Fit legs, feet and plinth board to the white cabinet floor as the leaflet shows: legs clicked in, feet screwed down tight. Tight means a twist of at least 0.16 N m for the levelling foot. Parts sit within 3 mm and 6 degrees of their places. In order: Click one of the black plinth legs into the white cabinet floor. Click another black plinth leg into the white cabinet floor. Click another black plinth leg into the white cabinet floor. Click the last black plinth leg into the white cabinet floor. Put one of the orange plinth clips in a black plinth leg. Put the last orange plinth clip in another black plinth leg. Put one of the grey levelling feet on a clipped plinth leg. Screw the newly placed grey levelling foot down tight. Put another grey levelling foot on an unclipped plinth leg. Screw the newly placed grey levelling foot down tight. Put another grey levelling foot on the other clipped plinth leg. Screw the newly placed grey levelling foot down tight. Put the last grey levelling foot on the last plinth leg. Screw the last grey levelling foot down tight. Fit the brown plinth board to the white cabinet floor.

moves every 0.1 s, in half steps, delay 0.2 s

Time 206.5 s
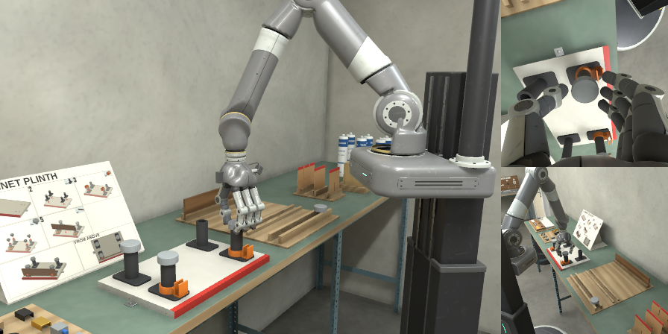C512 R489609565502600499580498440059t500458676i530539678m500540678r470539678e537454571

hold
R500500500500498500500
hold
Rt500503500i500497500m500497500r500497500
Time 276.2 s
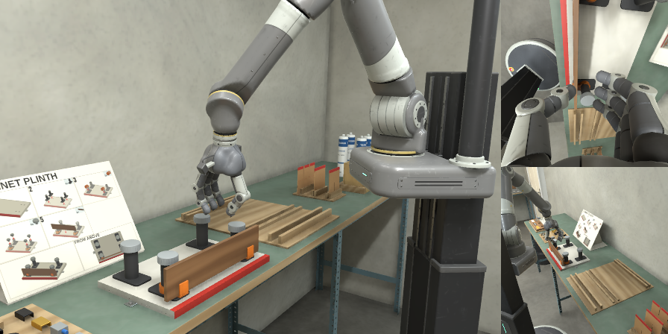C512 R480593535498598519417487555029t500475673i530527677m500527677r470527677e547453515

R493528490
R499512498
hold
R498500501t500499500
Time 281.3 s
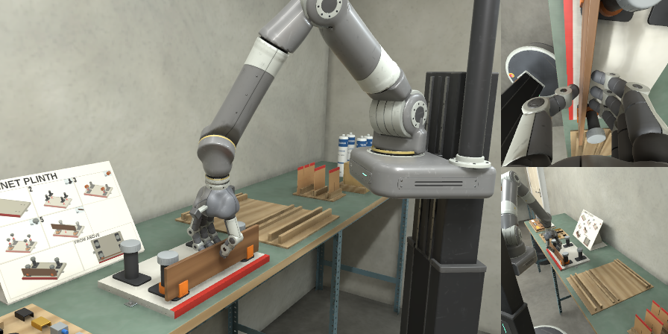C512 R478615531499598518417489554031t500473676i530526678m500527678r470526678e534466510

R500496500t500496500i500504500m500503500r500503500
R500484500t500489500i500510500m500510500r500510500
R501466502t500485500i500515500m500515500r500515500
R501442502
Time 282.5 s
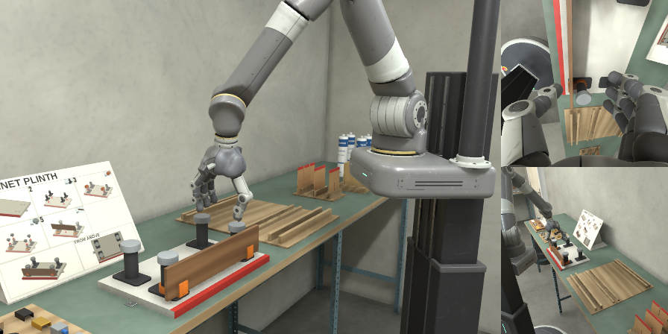C512 R481590550491597524418479553079t500448676i530550678m500550678r470550678e552448520

R521482616513500513500
R521486616513500513500
R524490617513500513500
R525494618512502514500
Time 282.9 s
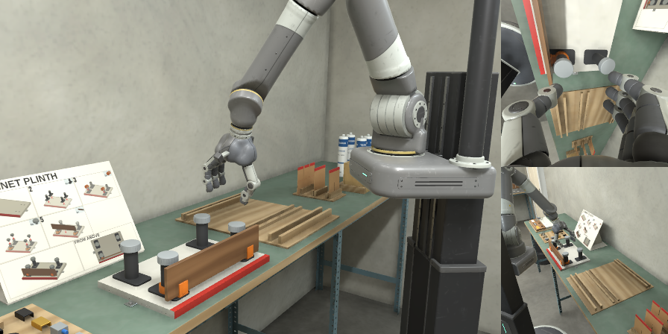C512 R486585576481593532421467551079t500448676i530550678m500550678r470550678e555444526

R525496618512502514500
R525500618512500511500
R527502617512500511500
R527502617512500511500
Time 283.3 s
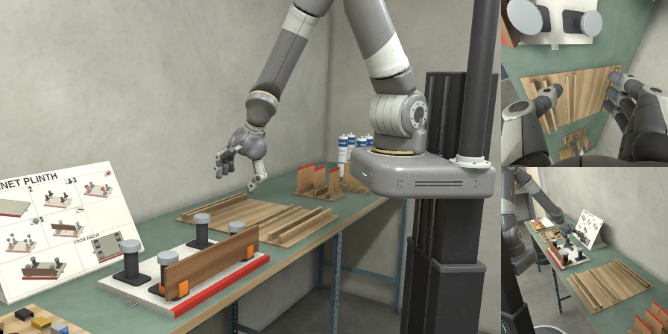C512 R491584602473588540425455548079t500448676i530550678m500550678r470550678e551444535

R525500611511500512500
R521500599510500510500
R518500580507500507500
R512500553506500505500
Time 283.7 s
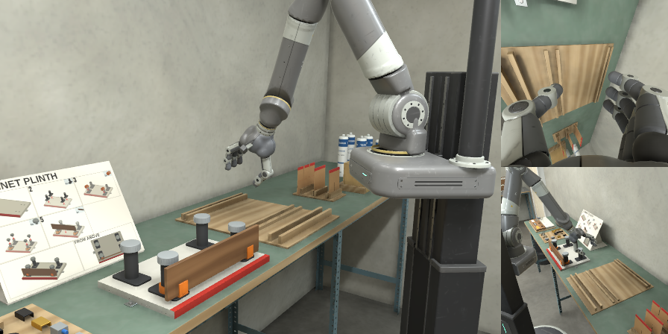C512 R497584627466582547429445544079t500448676i530550678m500550678r470550678e546445549

R507500529
hold
R501500502
R500500500
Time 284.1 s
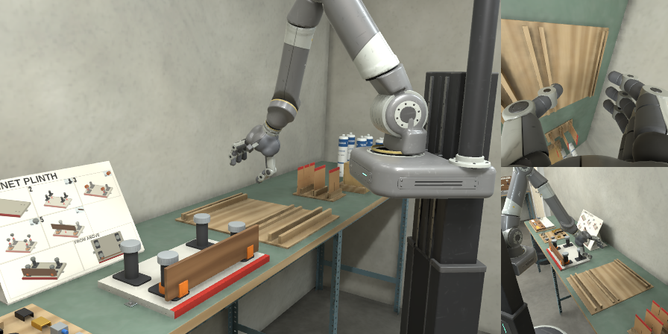C512 R499584638463579549430441542079t500448676i530550678m500550678r470550678e545446555

hold
hold
hold
hold
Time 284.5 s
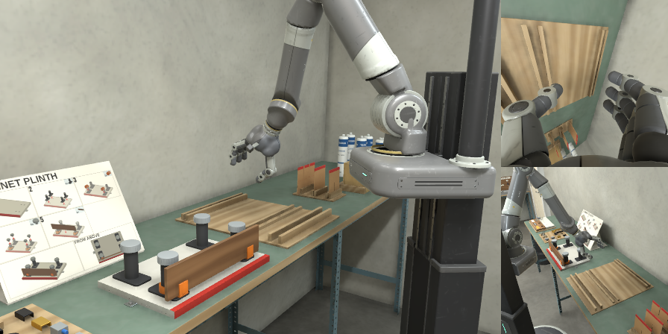C512 R499584638463579549430441542079t500448676i530550678m500550678r470550678e544446554

hold
hold
hold
hold
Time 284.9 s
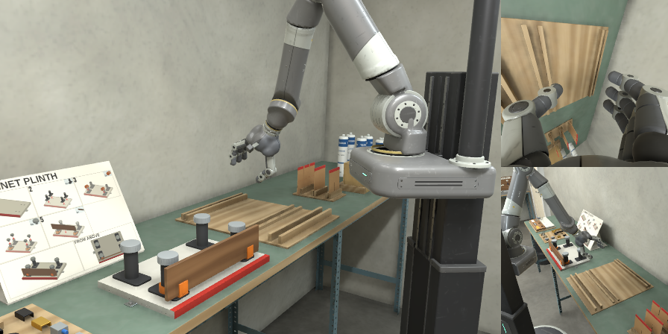C512 R499584638463579549430441542079t500448676i530550678m500550678r470550678e544446554

done
